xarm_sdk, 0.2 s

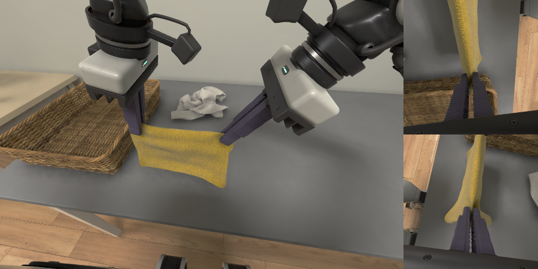R 361 -25 952, 8 50 -86, 100 -4 7, 4. L 372 173 952, 7 25 -96, -100 4 -7, 8. Base. Head 6 46. Camera 150 8 1170, 69 7 -72, 10 -100 0
right.set_servo_cartesian([360.9, -25.0, 951.6, 175.5, -30.2, 89.9])
right.set_gripper_position(30)
left.set_servo_cartesian([371.6, 173.4, 952.0, -176.1, 14.9, -91.1])
left.set_gripper_position(53)
base.move(0.0, 0.0, 0.0)
head.move(5.7, 45.8)

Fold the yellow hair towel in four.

right.set_servo_cartesian([339.3, -24.4, 949.6, 185.5, -30.5, 84.8])
right.set_gripper_position(0)
left.set_servo_cartesian([350.2, 174.0, 950.0, -185.0, 15.2, -93.4])
left.set_gripper_position(32)
